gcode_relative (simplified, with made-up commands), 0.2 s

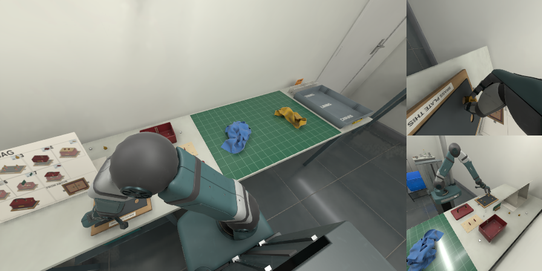R 302 495 41, 46 6 -88, -12 99 0, 5, tips 15 33 125, 16 62 125, 6 44 66. Base. Head -23 49. Camera 12 143 712, 60 -25 -76, -39 -92 0

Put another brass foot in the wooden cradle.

G91 G1 X0.5 Y-0.1 Z-1.2 A0.0 B0.0 C0.0 S0.0
